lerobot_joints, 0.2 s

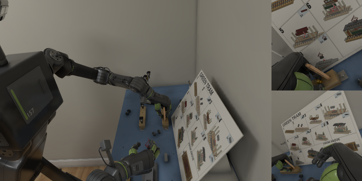R joints 39 46 -67 108 -141 11 -88, 462 -8 130, -5 94 -35, 100 5 0, 30, tips 15 24 124, 24 69 125, 6 69 126, -10 40 66, -21 39 59. L joints 30 46 -41 104 23 -70 51, 527 275 41, 5 1 -100, -99 -15 -5, 2, tips 15 -32 125, 17 -54 125, 6 -44 73, -10 -40 65, -21 -39 59. Torso joints 461. Base. Camera 571 -480 635, -20 85 -49, 98 14 -14
{"right_j1.pos": 39.0, "right_j2.pos": 46.2, "right_j3.pos": -67.2, "right_j4.pos": 108.5, "right_j5.pos": -141.1, "right_j6.pos": 11.4, "right_j7.pos": -87.8, "right_grip.pos": 31, "right_thumb_x.pos": 15.0, "right_thumb_y.pos": 24.1, "right_thumb_z.pos": 124.0, "right_index_x.pos": 24.1, "right_index_y.pos": 68.9, "right_index_z.pos": 125.1, "right_middle_x.pos": 6.4, "right_middle_y.pos": 69.5, "right_middle_z.pos": 125.5, "right_ring_x.pos": -10.0, "right_ring_y.pos": 40.3, "right_ring_z.pos": 65.6, "right_little_x.pos": -21.3, "right_little_y.pos": 38.7, "right_little_z.pos": 59.1, "left_j1.pos": 30.5, "left_j2.pos": 46.3, "left_j3.pos": -41.3, "left_j4.pos": 103.7, "left_j5.pos": 23.4, "left_j6.pos": -69.5, "left_j7.pos": 50.7, "left_grip.pos": 2, "left_thumb_x.pos": 15.2, "left_thumb_y.pos": -32.1, "left_thumb_z.pos": 124.7, "left_index_x.pos": 16.5, "left_index_y.pos": -53.9, "left_index_z.pos": 125.4, "left_middle_x.pos": 6.3, "left_middle_y.pos": -43.5, "left_middle_z.pos": 72.9, "left_ring_x.pos": -9.6, "left_ring_y.pos": -40.2, "left_ring_z.pos": 64.7, "left_little_x.pos": -21.4, "left_little_y.pos": -39.2, "left_little_z.pos": 58.6, "t1.pos": 461.4, "forward.pos": 0.0, "left.pos": 0.0, "turn_left.pos": 0.0}

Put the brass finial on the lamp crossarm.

{"right_j1.pos": 39.0, "right_j2.pos": 46.2, "right_j3.pos": -67.2, "right_j4.pos": 108.5, "right_j5.pos": -141.1, "right_j6.pos": 11.4, "right_j7.pos": -87.8, "right_grip.pos": 32, "right_thumb_x.pos": 15.0, "right_thumb_y.pos": 24.2, "right_thumb_z.pos": 124.0, "right_index_x.pos": 23.9, "right_index_y.pos": 68.5, "right_index_z.pos": 125.1, "right_middle_x.pos": 6.3, "right_middle_y.pos": 69.4, "right_middle_z.pos": 125.6, "right_ring_x.pos": -10.0, "right_ring_y.pos": 40.1, "right_ring_z.pos": 65.3, "right_little_x.pos": -20.9, "right_little_y.pos": 38.8, "right_little_z.pos": 59.1, "left_j1.pos": 30.5, "left_j2.pos": 46.3, "left_j3.pos": -41.3, "left_j4.pos": 103.6, "left_j5.pos": 23.4, "left_j6.pos": -69.4, "left_j7.pos": 50.7, "left_grip.pos": 0, "left_thumb_x.pos": 15.0, "left_thumb_y.pos": -38.9, "left_thumb_z.pos": 123.5, "left_index_x.pos": 16.5, "left_index_y.pos": -51.0, "left_index_z.pos": 124.5, "left_middle_x.pos": 6.3, "left_middle_y.pos": -43.5, "left_middle_z.pos": 69.9, "left_ring_x.pos": -9.7, "left_ring_y.pos": -40.2, "left_ring_z.pos": 61.7, "left_little_x.pos": -20.4, "left_little_y.pos": -39.2, "left_little_z.pos": 55.6, "t1.pos": 461.4, "forward.pos": 0.0, "left.pos": 0.0, "turn_left.pos": 0.0}
